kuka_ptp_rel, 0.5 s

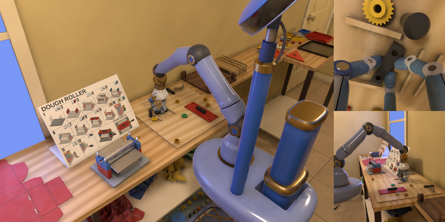R joints -5 40 -6 89 5 51 11, 581 4 23, 1 0 -100, 97 -24 1, 20, tips 0 -20 146, 13 9 144, -14 10 144. Torso joints 517. Base. Camera -396 796 909, 62 -53 -58, -66 -75 -1

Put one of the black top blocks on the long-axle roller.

PTP_REL {A1 -0.06, A2 -0.86, A3 -0.08, A4 -0.34, A5 -0.11, A6 1.19, A7 0.09}
GRIP(2.1)
SET_thumb({thumb_x 0.0, thumb_y 0.5, thumb_z 0.5})
SET_index({index_x 0.5, index_y -0.4, index_z 0.8})
SET_middle({middle_x -0.5, middle_y -0.2, middle_z 1.0})
